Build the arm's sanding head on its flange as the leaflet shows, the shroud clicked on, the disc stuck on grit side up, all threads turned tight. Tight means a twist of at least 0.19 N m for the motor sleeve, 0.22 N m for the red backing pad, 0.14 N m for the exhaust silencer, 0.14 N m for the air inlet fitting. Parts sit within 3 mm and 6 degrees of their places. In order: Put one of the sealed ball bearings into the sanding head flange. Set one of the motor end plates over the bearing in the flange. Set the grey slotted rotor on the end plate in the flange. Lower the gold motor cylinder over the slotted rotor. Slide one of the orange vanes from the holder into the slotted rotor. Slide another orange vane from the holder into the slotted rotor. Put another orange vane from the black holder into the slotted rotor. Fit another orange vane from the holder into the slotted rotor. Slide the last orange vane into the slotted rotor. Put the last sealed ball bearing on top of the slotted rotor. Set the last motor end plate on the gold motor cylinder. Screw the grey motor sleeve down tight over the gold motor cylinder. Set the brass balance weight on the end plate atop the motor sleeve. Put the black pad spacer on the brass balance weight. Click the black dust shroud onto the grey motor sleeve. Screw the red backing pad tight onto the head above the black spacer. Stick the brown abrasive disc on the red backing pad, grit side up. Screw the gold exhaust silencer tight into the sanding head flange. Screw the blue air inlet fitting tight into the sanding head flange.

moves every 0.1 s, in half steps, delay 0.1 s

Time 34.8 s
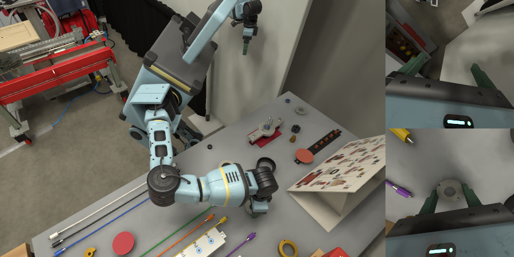C550 R548720333501600500502500600059e471657327 L569679543500600501528499596110e533653605

R500500500500500500490
R500500500500500500490
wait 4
R503472507
R508444518500494500500
R515440546500470500500
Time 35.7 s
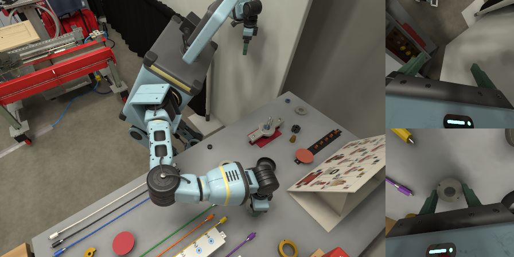C550 R549716334501600500501500600059e471657327 L569679543500600501528499596110e533653605

R523452573501444502500e534478507
R530458583501426502500e542472510
R530460585500416500500e547476512
R529462586500412500500e550480515
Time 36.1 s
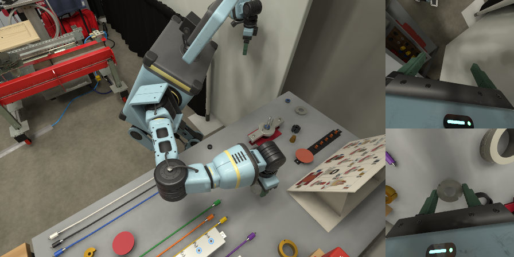C550 R554706350500600500457500590058e478652329 L569679543500600501528499596110e533653605

R529462586500410500500e554478518
R530462585500410500500e558478523
R530462583501412502500e557478525
R528462584501412502500e559476531
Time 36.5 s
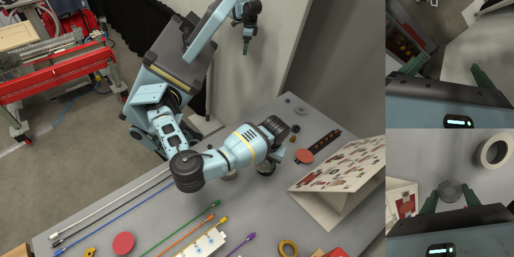C550 R560697369500600500409501542058e490647333 L569679543500600501528499596110e533653605

R529460586502410499500e558476534
R530462583502412499500e561478539
R530462585500410500500e562482543
R529468586500412500500e562484547
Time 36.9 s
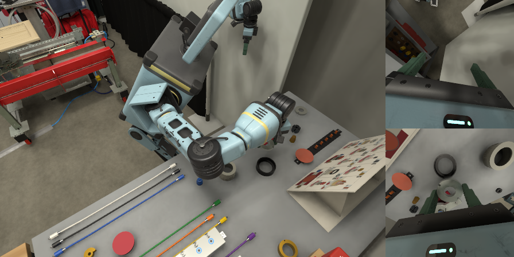C550 R566690385500600500401500483058e503642340 L569679543500600501528499596110e533653605

R530474589500410500500e563484553
R530484589500410500500e562492556
R531496591500410500500e560500559
R532506589502414499500e556506558
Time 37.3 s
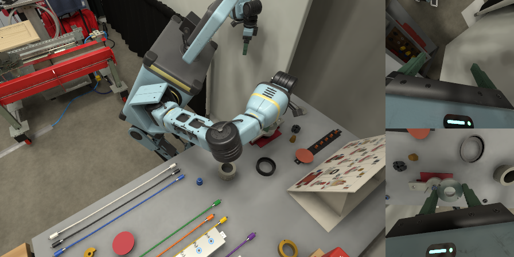C550 R573684407500600500442500418058e517639352 L569679543500600501528499596110e533653605

R528514579502420499500e547510554
R517526549500444500500
R505536517499472498500
R500526500501490497500
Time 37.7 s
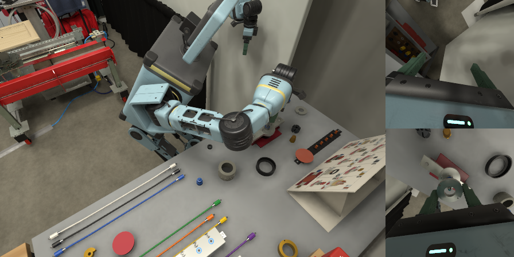C550 R578688422500600500489500401059e527641363 L569679543500600501528499596110e533653605

R499512498500498500500
hold
hold
hold
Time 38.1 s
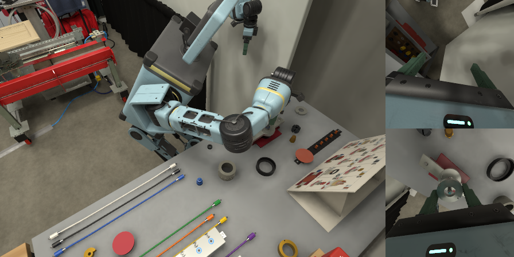C550 R578691422500600500491500400059e528643363 L569679543500600501528499596110e533653605

hold
R500512500
R500524500
R500524500
R500516500
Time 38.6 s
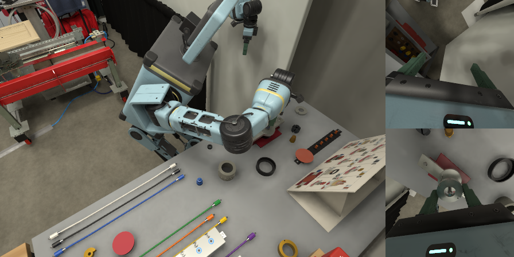C550 R578693422500600500491500400059e528644363 L569679543500600501528499596110e533653605

R500514500
R500512500
hold
hold
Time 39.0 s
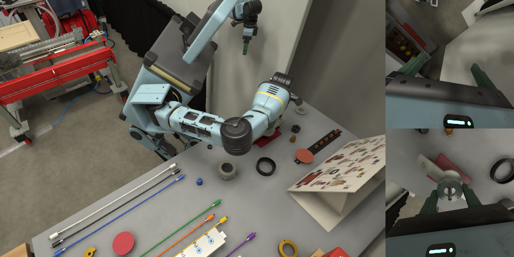C550 R578697422500600500491500400059e528646362 L569679543500600501528499596110e533653605

hold
R500514500
R500528500
R499532498
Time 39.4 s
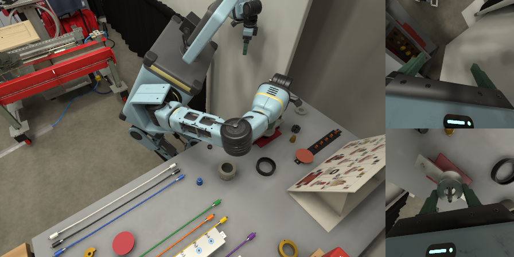C550 R578699422500600500491500400059e528647362 L569679543500600501528499596110e533653605

R499526498
R500518500
R500514500
hold
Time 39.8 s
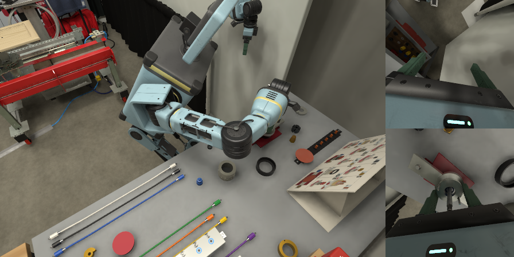C550 R578705421500600500491500400059e529650362 L569679543500600501528499596110e533653605

R500502500
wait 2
R500506500
R500512500
hold
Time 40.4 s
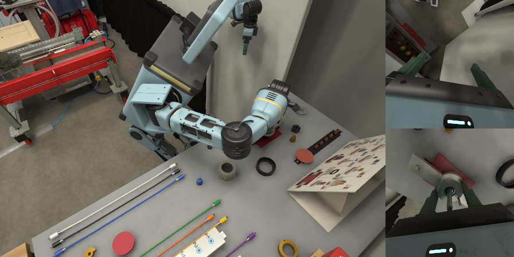C550 R578706421500600500491500400059e529651362 L569679543500600501528499596110e533653605

R500502500500500500511
hold
hold
hold
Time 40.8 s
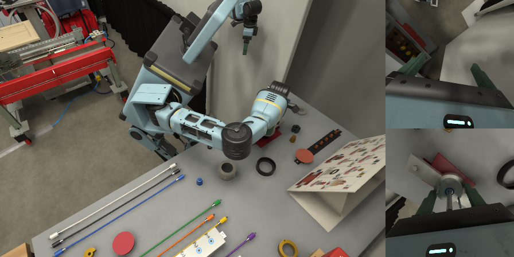C550 R578707421500600500491500400070e529651361 L569679543500600501528499596110e533653605

R500494500
R500464500
R500432500e495462504
R501408502e496448511
R508402503500504500486
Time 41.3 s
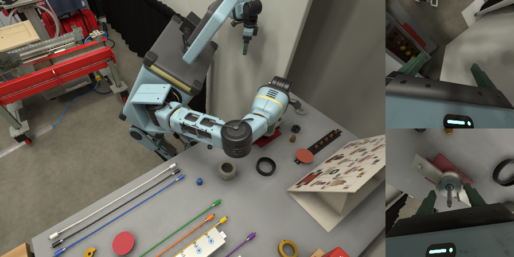C550 R578699421500600500491500400070e528647362 L569679543500600501528499596110e533653605

R544430507500518500500
R582468512501536502500
R602500514501552502500
R602522514500560500500
